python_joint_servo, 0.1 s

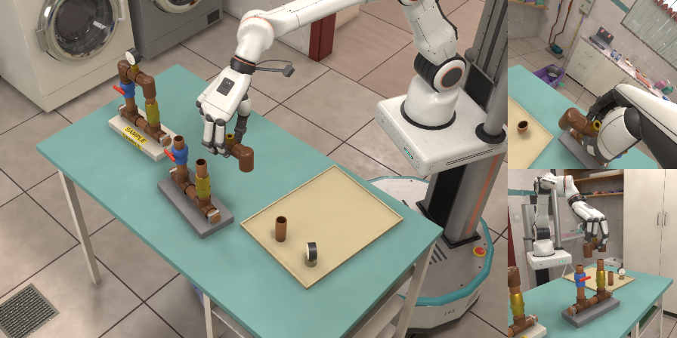R joints -1 23 79 8 55 -51, 748 96 274, -2 2 -100, 89 46 -1, 33, tips 21 40 175, 33 94 177, 9 94 177, -15 61 79, -31 60 73. Torso joints 483. Base. Camera 1128 1226 1397, -26 -65 -71, -93 36 0
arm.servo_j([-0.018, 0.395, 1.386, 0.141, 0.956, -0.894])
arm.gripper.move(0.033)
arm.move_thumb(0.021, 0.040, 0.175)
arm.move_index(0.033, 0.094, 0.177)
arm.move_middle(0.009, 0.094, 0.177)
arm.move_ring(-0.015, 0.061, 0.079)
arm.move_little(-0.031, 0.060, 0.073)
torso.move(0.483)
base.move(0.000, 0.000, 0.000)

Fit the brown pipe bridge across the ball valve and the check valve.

arm.servo_j([0.009, 0.475, 1.219, 0.046, 1.011, -0.783])
arm.gripper.move(0.018)
arm.move_thumb(0.023, 0.068, 0.166)
arm.move_index(0.032, 0.080, 0.173)
arm.move_middle(0.008, 0.080, 0.172)
arm.move_ring(-0.015, 0.062, 0.079)
arm.move_little(-0.031, 0.059, 0.073)
